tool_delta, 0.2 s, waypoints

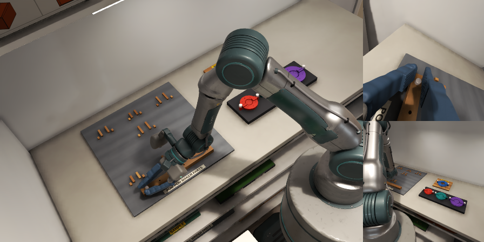R -239 1028 540, -78 49 -40, -55 -22 80, 15. Base. Camera 1074, -9 78 61, 99 11 0

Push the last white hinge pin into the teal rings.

R498500501500500500493 B500500500
